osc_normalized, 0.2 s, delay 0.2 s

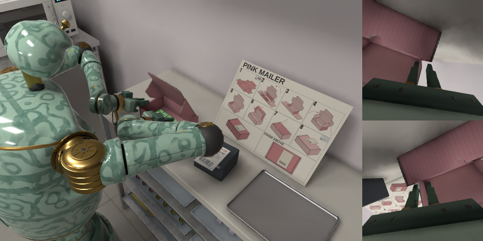R 479 -91 85, 91 -1 -41, 8 98 16, 20. L 479 94 87, 91 2 -41, -8 99 -13, 20. Base. Camera -44 -702 775, 52 56 -65, 73 -68 0

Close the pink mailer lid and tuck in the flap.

[-0.038, 0.002, 0.057, -0.119, 0.146, 0.100, 0.75, 0.052, 0.146, 0.034, 0.096, 0.169, -0.087, 0.48, 0.000, 0.000, 0.000]
